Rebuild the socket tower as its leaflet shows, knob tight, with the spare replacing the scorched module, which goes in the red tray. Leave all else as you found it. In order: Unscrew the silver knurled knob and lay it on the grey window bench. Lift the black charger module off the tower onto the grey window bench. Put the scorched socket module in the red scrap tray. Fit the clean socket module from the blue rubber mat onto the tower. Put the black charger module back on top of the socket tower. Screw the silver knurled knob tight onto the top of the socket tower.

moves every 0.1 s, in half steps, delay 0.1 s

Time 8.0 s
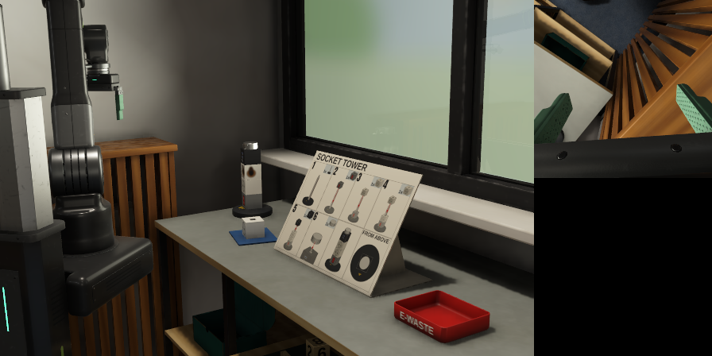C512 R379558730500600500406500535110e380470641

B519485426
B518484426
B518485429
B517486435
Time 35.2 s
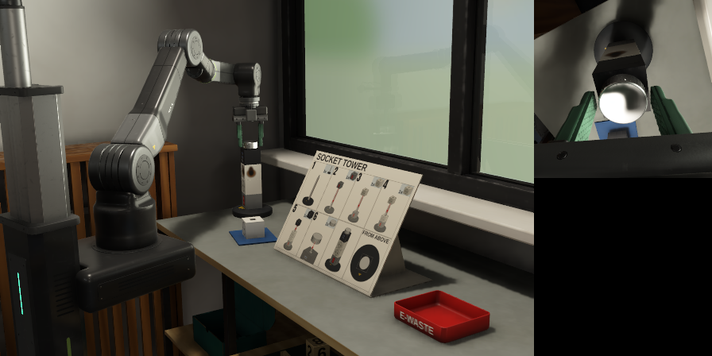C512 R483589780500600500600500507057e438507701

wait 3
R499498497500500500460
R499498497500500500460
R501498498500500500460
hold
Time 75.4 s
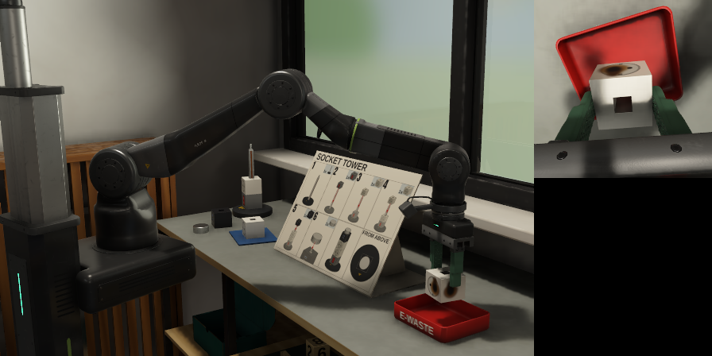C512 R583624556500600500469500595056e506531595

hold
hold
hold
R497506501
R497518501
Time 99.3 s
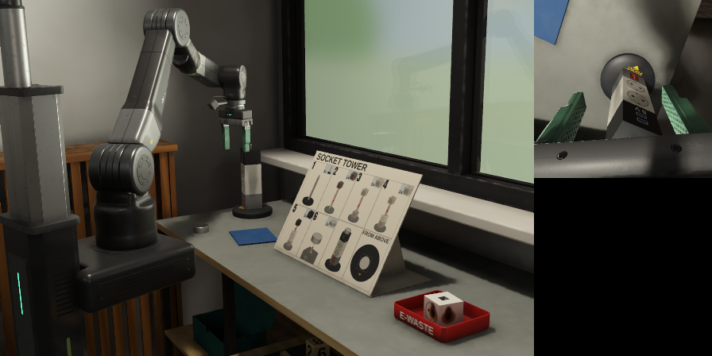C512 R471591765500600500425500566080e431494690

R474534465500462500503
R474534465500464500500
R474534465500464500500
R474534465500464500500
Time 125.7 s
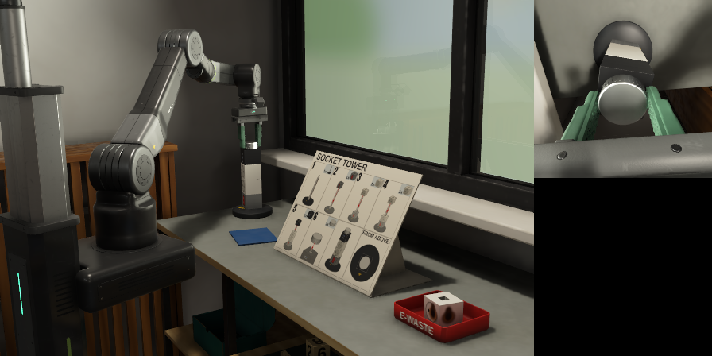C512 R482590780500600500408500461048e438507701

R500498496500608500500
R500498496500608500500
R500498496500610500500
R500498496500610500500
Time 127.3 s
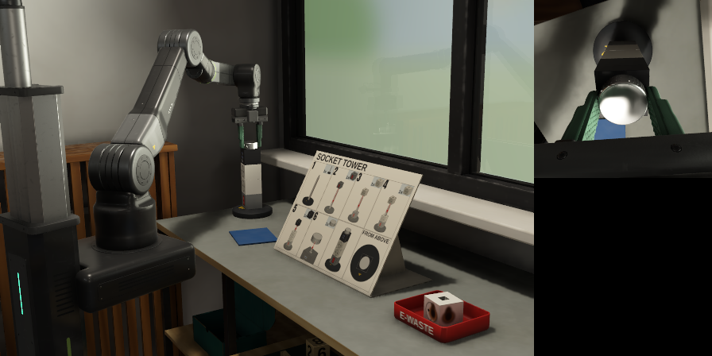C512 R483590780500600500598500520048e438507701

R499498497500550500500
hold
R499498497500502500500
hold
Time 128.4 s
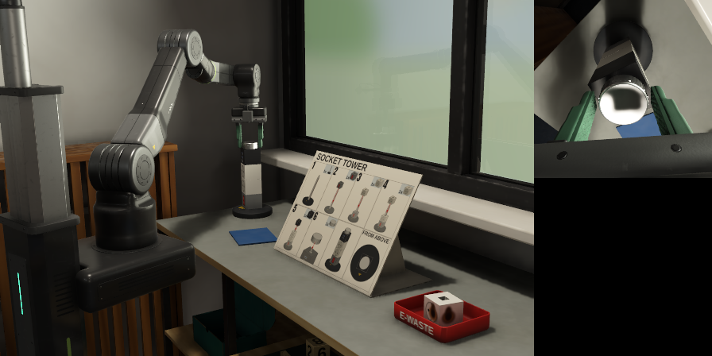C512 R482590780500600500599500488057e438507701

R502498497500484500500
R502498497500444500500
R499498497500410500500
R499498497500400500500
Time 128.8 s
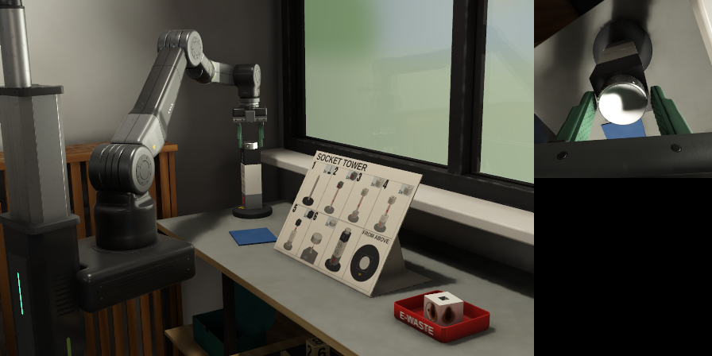C512 R483590780500600500599500516057e438507701

R499498497500398500500
R501498498502398501500
R499498497502398501500
R500498496500398500500
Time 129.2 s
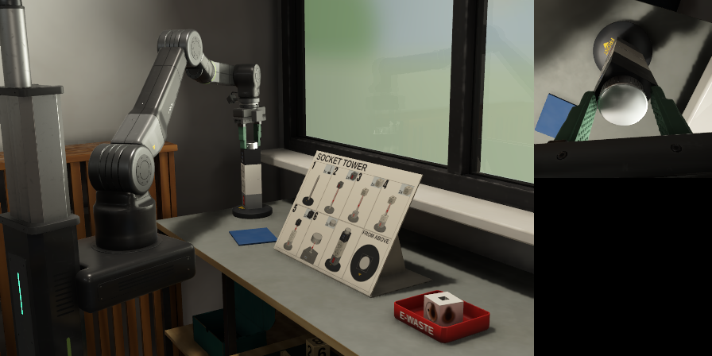C512 R483590780500600500559500581057e438507701

R500498496500398500500
R499498497500398500500
R499498497500398500500
R499498497500398500500
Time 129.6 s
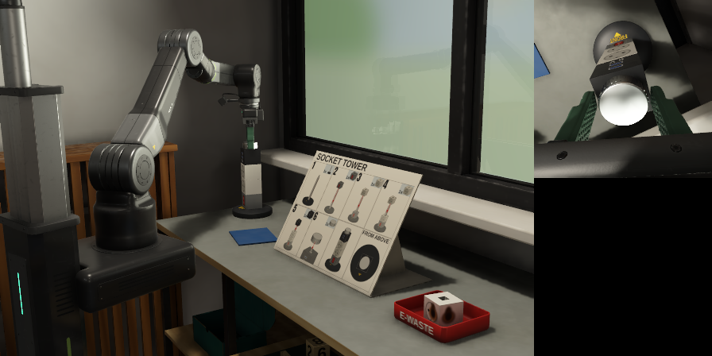C512 R482590780500600500485500599057e438507701

R501498498500398500500
R502498497500398500500
R500498496500398500500
R499496497500398500500
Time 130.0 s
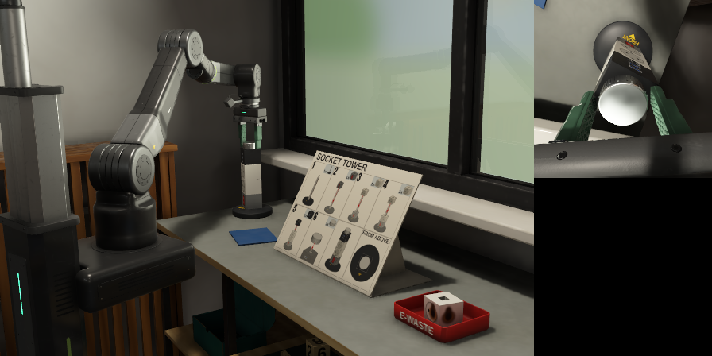C512 R483590780500600500420500559057e438507701

R499496497500398500500
R499498497500398500500
R499498497500398500500
R501498498500398500500
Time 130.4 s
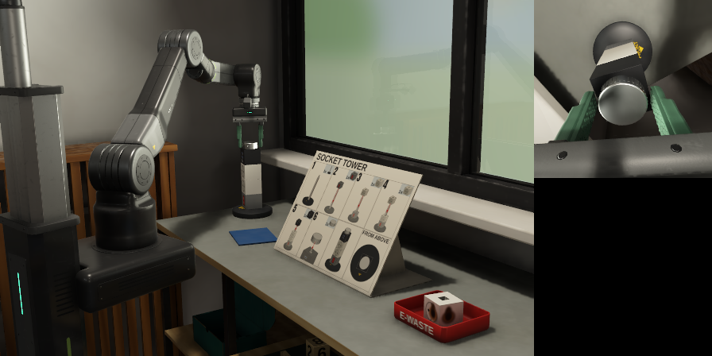C512 R482590780500600500401500486057e438507701

R501498498500398500500
R499500497502400501500
R499498497502400501500
R500498496501398498500
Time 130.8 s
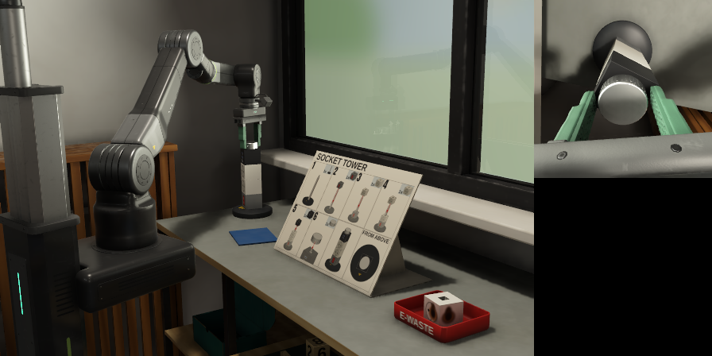C512 R482590780499600500439499421057e438508702

R500498496501398498500
R499498497500398500500
R501498498500398500500
R501498498500398500500
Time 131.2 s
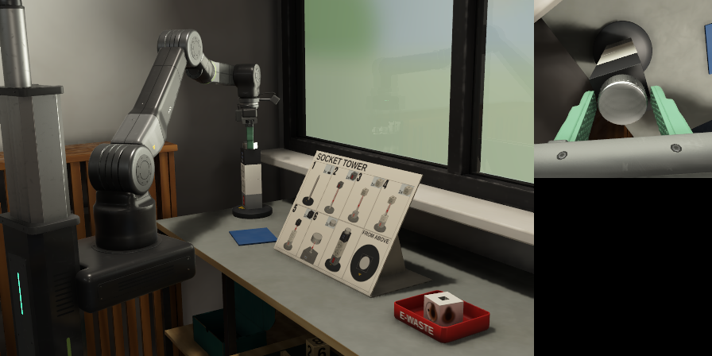C512 R482590780500600500513500401057e438507701

R500498496500398500500
R499498497500398500500
R499498497502414501500
R499498497502454501500
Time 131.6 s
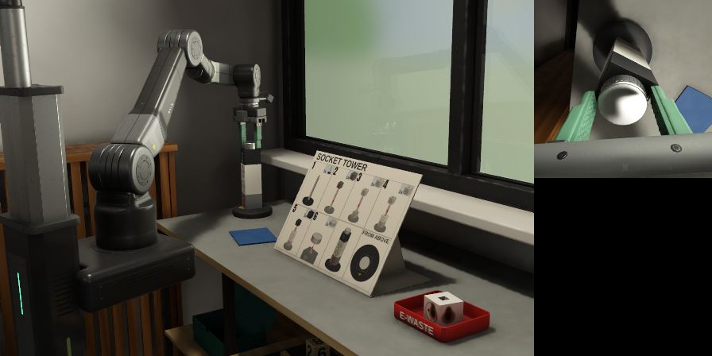C512 R482590780500600500578500437057e438508702

hold
hold
R499498497500500500460
R500498496500500500460
R502498497500500500460
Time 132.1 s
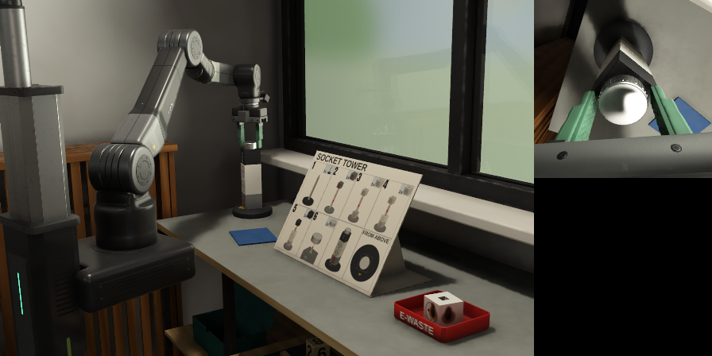C512 R482590780500600500585500448057e438507701

R501496498500500500460
R501496498500504500490
R501498498500538500490
R501498498500582500490
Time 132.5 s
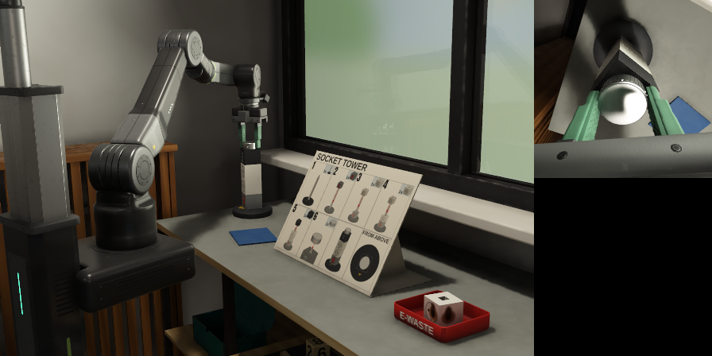C512 R482590779500600500585500447047e438507701

R501498498500604500500
R501498498500608500500
R501498498500610500500
R501498498500610500500
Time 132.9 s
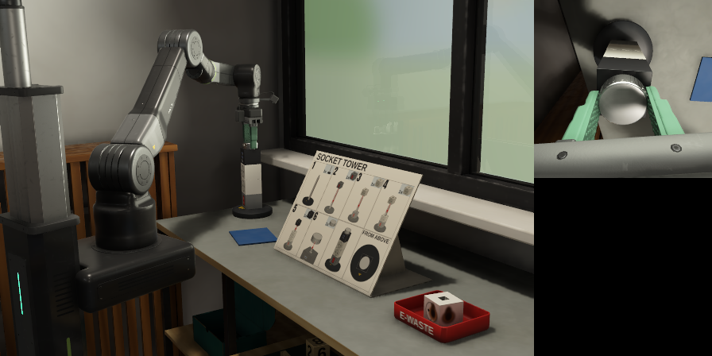C512 R482590780500600500530500405047e438507701

R502498497500610500500
R502498497500610500500
R500498496500610500500
R500498496500610500500
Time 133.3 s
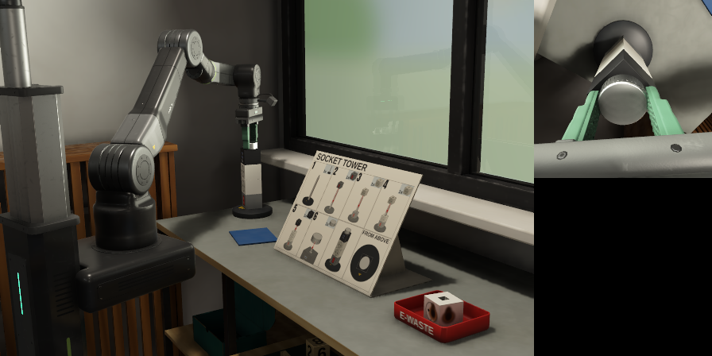C512 R482590780500600500449500414047e438507701

R500498496500610500500
R500498496500610500500
R500498496500610500500
R500498496500610500500
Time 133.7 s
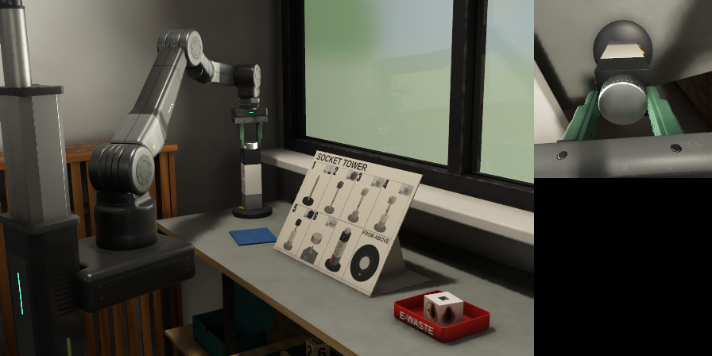C512 R482590780500600500402500480047e438507701

R500498496500610500500
R500498496500608500500
R500498496500608500500
R500498496500610500500
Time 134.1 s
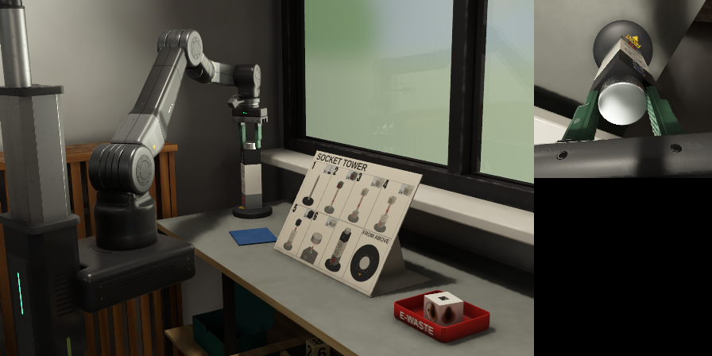C512 R483590780500600500420500559047e438507701

R500498496500610500500
R499498497500610500500
R499498497500610500500
R499498497500608500500
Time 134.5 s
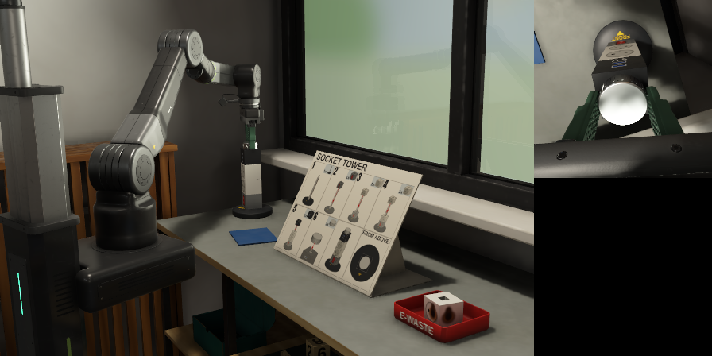C512 R483590780500600500490500600047e438507701

R499498497500608500500
R499498497500610500500
R499498497500610500500
R499498497500608500500
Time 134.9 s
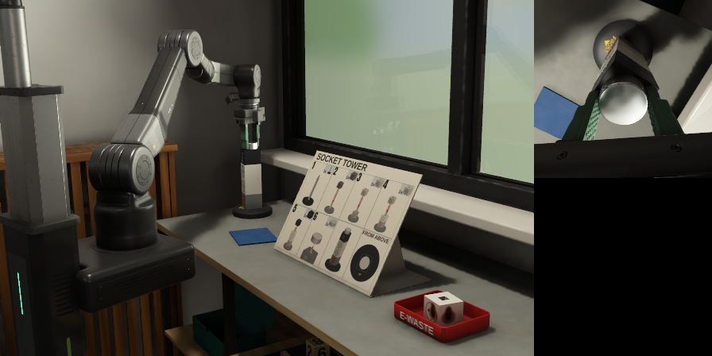C512 R483590780500600500567500574047e438508702

R499498497500608500500
R499498497500606500500
R499498497500572500500
R499498497500530500500
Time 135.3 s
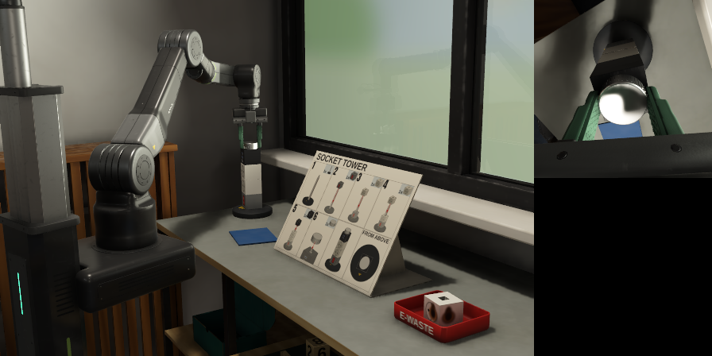C512 R483590779500600500600500501047e438508702

hold
hold
R499498497500498500510
hold
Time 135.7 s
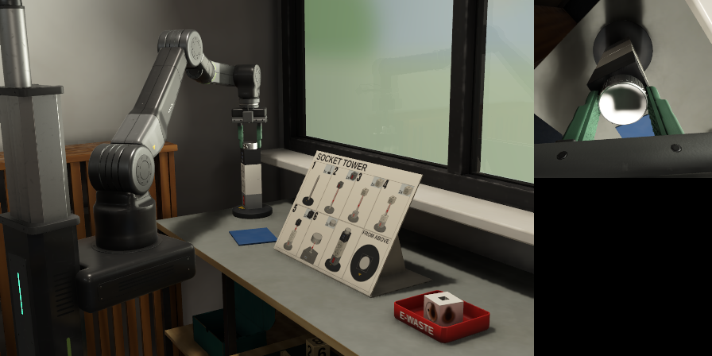C512 R483590779500600500599500488047e438507702

hold
hold
hold
hold
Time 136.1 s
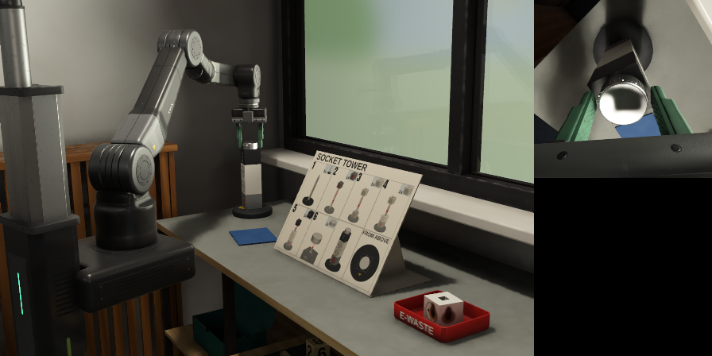C512 R482590780500600500599500489057e438507702

R501498498500498500500
R501498498500464500500
R501498498502420501500
R500498496502398501500
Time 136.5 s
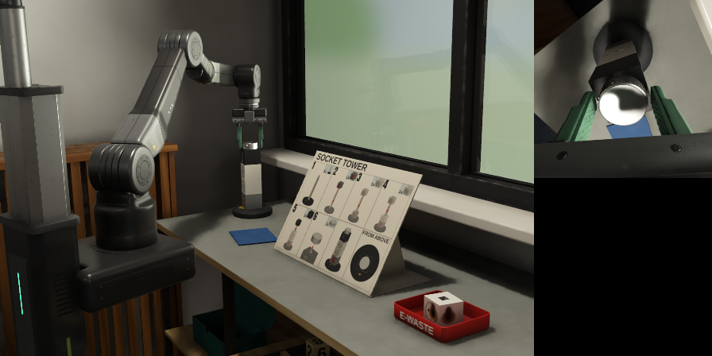C512 R482590780500600500600500509057e438508702

R500498496500394500500
R499498497500394500500
R499498497500394500500
R499496497500394500500
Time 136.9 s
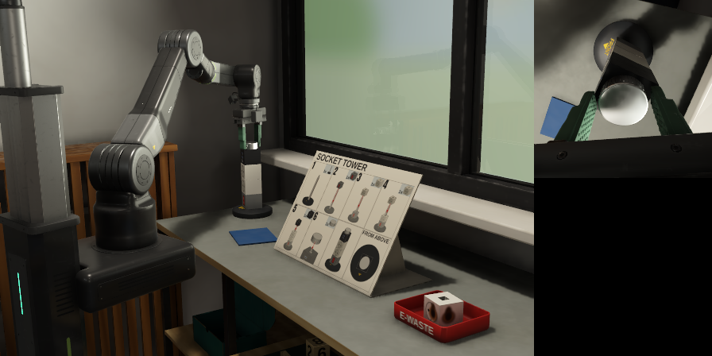C512 R482590780500600500563500578057e438508702

R499496497500394500500
R501498498500392500500
R502498497500392500500
R500498496500394500500
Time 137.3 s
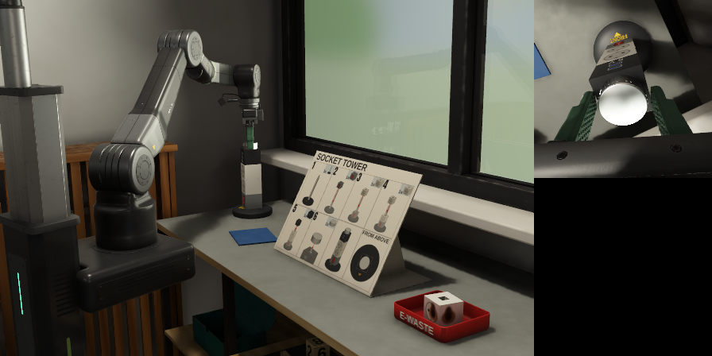C512 R483590780500600500486500599057e438508702

R499498497502398501500
R499498497500430500500
R500498496500472500500
R499498497
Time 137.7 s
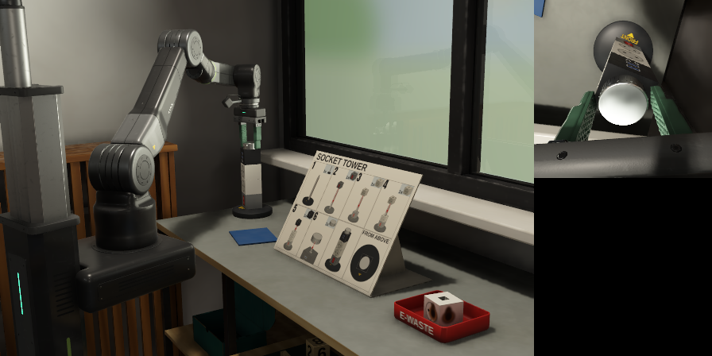C512 R483590780500600500431500573057e438507701

hold
R499498497500500500460
R499498497500500500460
R499498497500500500460
R501498498500500500460
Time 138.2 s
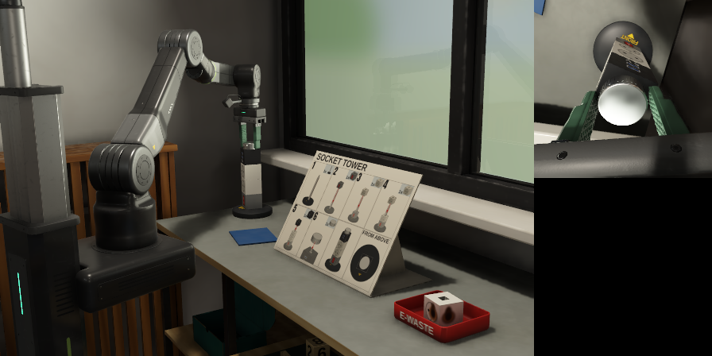C512 R482590780500600500431500572047e438507701

R501498498500504500490
R501498498500538500490
R501498498500580500490
R501498498500602500500
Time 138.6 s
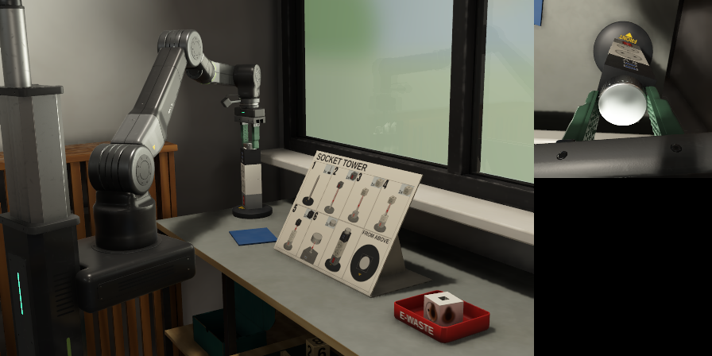C512 R482590780500600500447500585047e438508702

R501498498500608500500
R499498497500610500500
R500498496500610500500
R500498496500608500500
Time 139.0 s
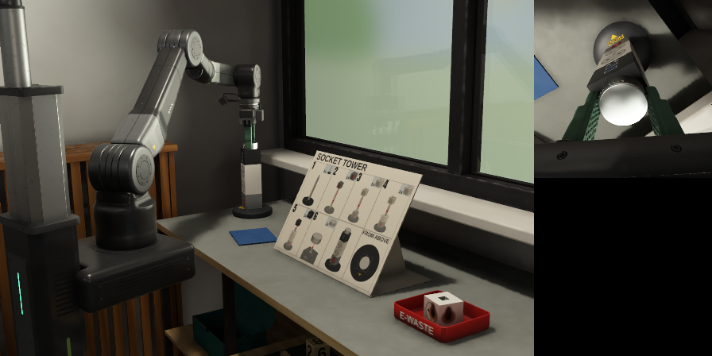C512 R482590780500600500525500597047e438508702

R500498496500606500500
R500498496500588500500
R500498496500564500500
R500498496500552500500
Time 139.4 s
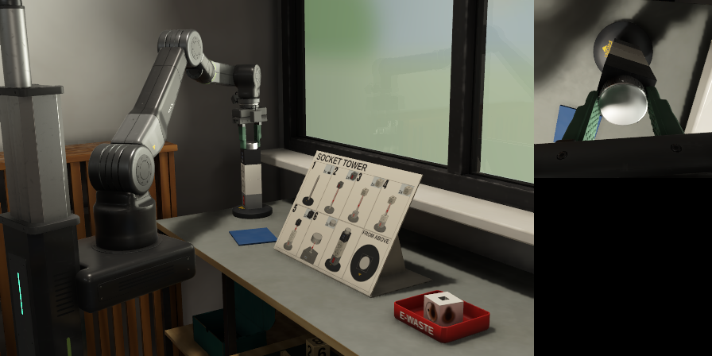C512 R482590780500600500582500557047e438507701

R500498496500550500500
R500498496500548500500
R500498496500548500500
R500498496500550500500
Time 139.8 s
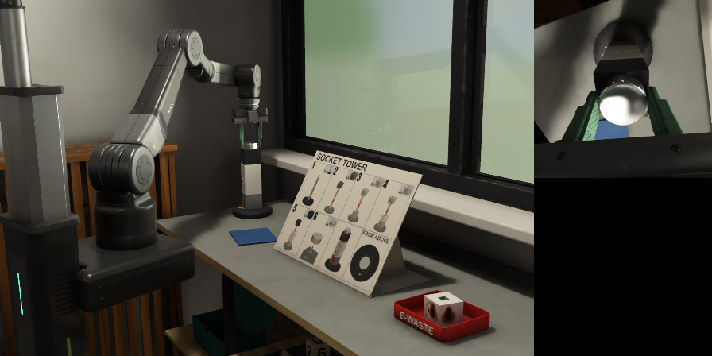C512 R482590780500600500597500523047e438507701

R500498496500550500500
R500498496500534500500
R499498497500516500500
hold
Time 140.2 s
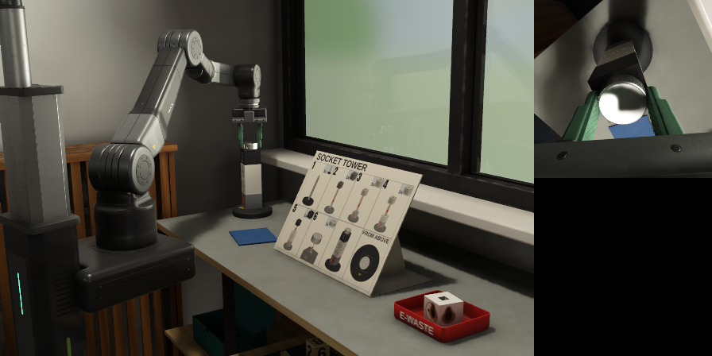C512 R483590779500600500600500496047e438507701

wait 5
R500498500500504500517
hold
hold
hold
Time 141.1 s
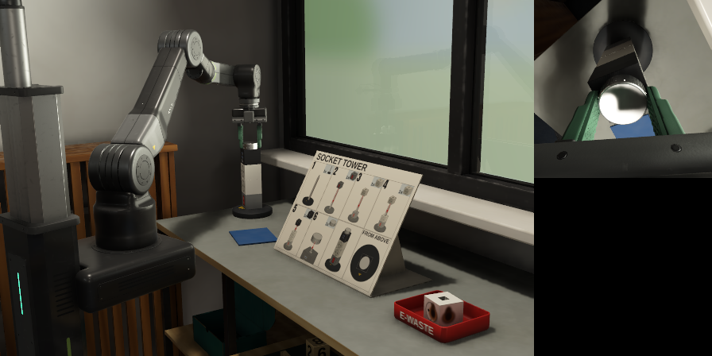C512 R483590780500600500600500495057e438508702

R499494497500500500505
R500484496
R500468496500500500512
R500448496
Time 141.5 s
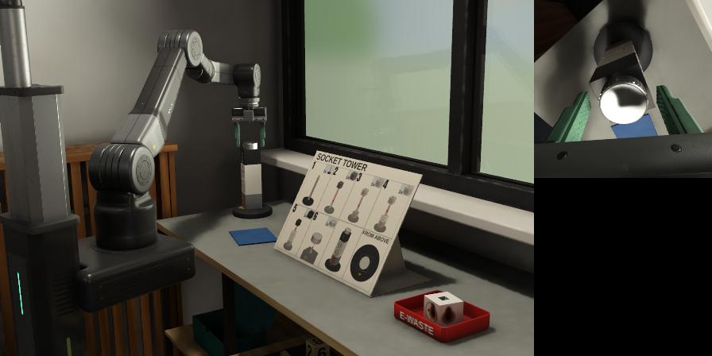C512 R482589780500600500600500495069e438507702

R496430495500500500515
R485418494
R475416491500500500511
R467424488
